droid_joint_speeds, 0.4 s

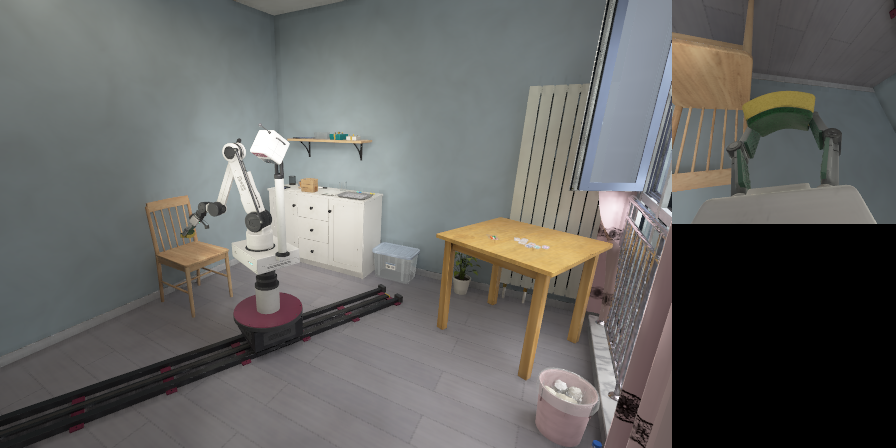R joints 60 19 155 9 50 -16, 346 -486 761, 43 -49 -76, 74 67 -2, 71. Torso joints 127. Base. Camera 951 1947 1507, -60 -75 -29, -78 62 0

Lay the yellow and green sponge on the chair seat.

[0.28, 0.27, -0.05, -0.04, -0.04, 0.09, 0.44, 0.000, 0.000, 0.000, 0.000]
